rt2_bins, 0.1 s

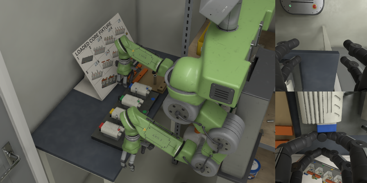R 543 -232 65, 0 0 -100, 0 100 0, 11, tips 18 -12 146, 18 16 146, -18 6 145, -18 -5 146. L 276 197 103, -1 0 -100, 0 100 0, 80, tips 19 48 146, 18 -48 146, -18 -48 146, -18 48 147. Base. Camera -150 957 1355, 33 -63 -70, -89 -45 -2

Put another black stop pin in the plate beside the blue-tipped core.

0 128 128 126 128 128 128 255 128 128 128 128 128 128 128 128 128 128 128 128 128 128 128 128 128 128 93 128 128 128 128 128 128 128 128 128 128 128 128 128 128 128
